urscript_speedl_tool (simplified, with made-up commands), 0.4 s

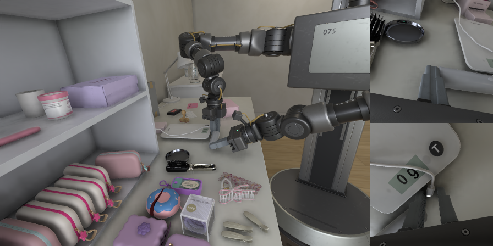R 102 355 740, 0 100 0, 71 0 71, 21. L 73 343 596, -86 42 30, 33 0 94, 0. Camera 368, -4 38 93, 100 10 0

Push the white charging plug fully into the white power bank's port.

right: speedl(in_tool([0.000, -0.001, -0.001, 0.00, 0.00, 0.00]), a=5)
right: rq_move(255)
left: speedl(in_tool([0.000, 0.000, 0.000, 0.00, 0.00, 0.00]), a=5)
left: rq_move(255)
